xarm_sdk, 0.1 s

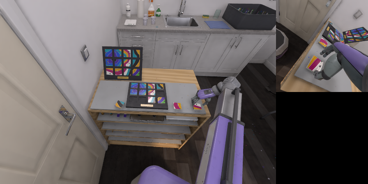R 648 35 60, 0 1 -100, -33 94 0, 59, tips 15 10 122, 24 85 123, 7 84 123, -9 31 78, -18 32 70. Base. Camera 26 205 751, 58 29 -76, 45 -90 0
arm.set_servo_cartesian([648.4, 35.4, 60.2, 179.7, 0.1, -160.5])
arm.set_gripper_position(538)
arm.move_thumb(14.9, 10.3, 122.1)
arm.move_index(24.0, 84.5, 122.8)
arm.move_middle(6.8, 83.8, 122.7)
arm.move_ring(-8.5, 31.1, 78.1)
arm.move_little(-18.3, 32.3, 70.2)
base.move(0.0, 0.0, 0.0)

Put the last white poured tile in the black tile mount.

arm.set_servo_cartesian([648.7, 31.9, 53.8, 180.0, 0.0, -160.4])
arm.move_thumb(14.9, 10.0, 122.1)
arm.move_index(23.9, 83.9, 122.8)
arm.move_middle(6.8, 84.0, 122.8)
arm.move_ring(-8.6, 31.0, 77.8)
arm.move_little(-17.6, 32.0, 70.2)
base.move(0.1, 0.0, 0.0)
